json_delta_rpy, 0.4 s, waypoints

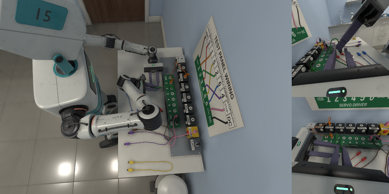R 469 -50 137, 71 -3 -70, -21 -96 -17, 11. L 472 -37 116, -21 -96 -17, -98 21 0, 33. Base. Camera 290 -431 1069, 10 34 -93, 96 -28 1

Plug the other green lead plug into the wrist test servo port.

{"right": {"position": {"x": 13.0, "y": -8.2, "z": 1.6}, "rotation": {"roll": -0.5, "pitch": 0.0, "yaw": 0.0}, "grip": 0.00}, "left": {"position": {"x": 7.8, "y": 33.6, "z": 6.3}}, "base": {"forward": 0.1, "left": 0.0, "turn_left": 0.0}}
